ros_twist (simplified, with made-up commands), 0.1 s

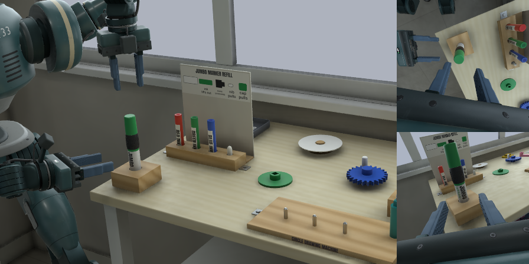R 347 161 841, 5 99 -9, 100 -5 1, 56. L 340 255 1008, 0 -1 -100, 22 98 -1, 42. Base. Camera 1626 -399 1433, -78 51 -36, 56 82 -7

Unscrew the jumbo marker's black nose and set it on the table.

right_twist: {linear: {x: 0.000, y: 0.000, z: 0.000}, angular: {x: 0.00, y: 0.00, z: 0.00}}
right_gripper: {position: 0.056}
left_twist: {linear: {x: 0.015, y: -0.026, z: -0.048}, angular: {x: 0.04, y: -0.05, z: -1.32}}
left_gripper: {position: 0.042}
cmd_vel: {linear: {x: 0.000, y: 0.000}, angular: {z: 0.00}}
